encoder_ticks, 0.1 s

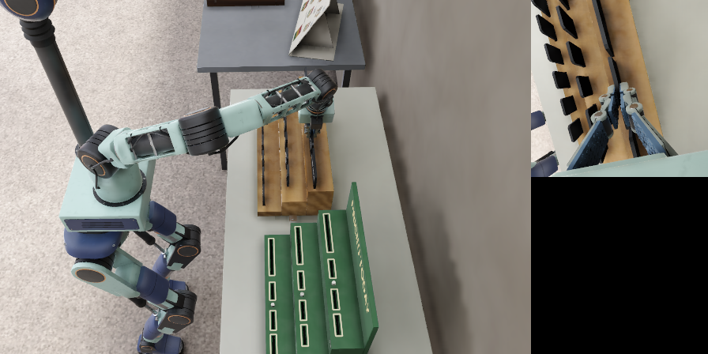R joints 28 55 67 83 -36 63 -53, 584 189 179, 0 32 -95, 100 0 0, 5. Torso joints 343. Base. Camera 447 -860 1310, 0 61 -79, 100 -1 -1
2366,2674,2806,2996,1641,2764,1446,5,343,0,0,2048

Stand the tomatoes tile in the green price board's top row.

2366,2672,2807,2994,1644,2768,1446,0,343,0,0,2048
